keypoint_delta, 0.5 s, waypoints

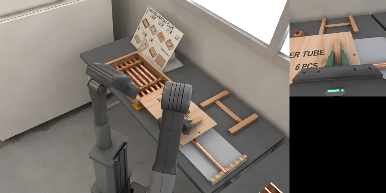R 277 1141 951, 67 56 48, 58 1 -82, 20. Base. Camera 1225, 2 70 71, 100 -3 0

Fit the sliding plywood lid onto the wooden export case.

R387501660510500486488500517
